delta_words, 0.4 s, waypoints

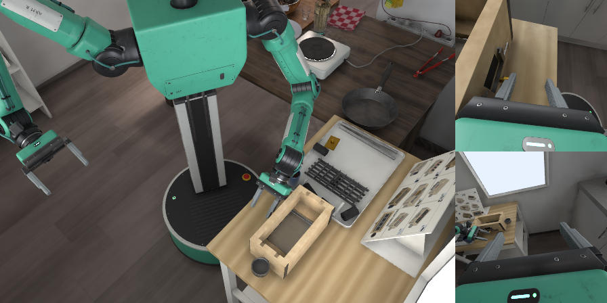R -482 816 588, 69 40 -60, -66 1 -75, 110. L 44 1198 686, -49 68 -54, -74 0 67, 58. Base. Camera 1242, -5 78 62, 100 6 0

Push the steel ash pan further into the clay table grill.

R right 0 tipaway 0 L right 2 near 2 tipaway 0 open 1
